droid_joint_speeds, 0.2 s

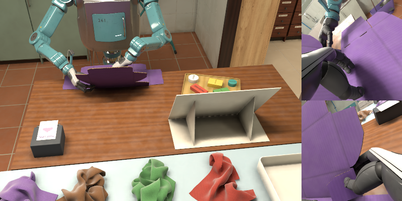R joints 50 37 -45 88 73 -33 63, 622 -104 891, 6 93 -37, 97 -15 -21, 13, tips 16 38 121, 21 64 124, 4 68 124. L joints 59 15 -41 82 63 -81 -35, 548 37 857, 1 0 -100, -23 97 -1, 50, tips 15 -15 124, 21 -82 125, 4 -78 125. Torso joints 248. Base. Camera 1976 26 1866, -77 10 -63, 13 99 0

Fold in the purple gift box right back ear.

[0.01, -0.05, -0.02, -0.03, -0.06, 0.01, 0.03, 0.84, -0.004, -0.005, -0.004, 0.002, 0.000, 0.004, 0.000, -0.006, 0.000, 0.00, 0.00, 0.00, 0.00, 0.00, 0.00, 0.00, 0.51, -0.001, 0.011, 0.000, 0.005, -0.004, 0.000, 0.000, -0.006, -0.004, 0.000, 0.000, 0.000, 0.00]
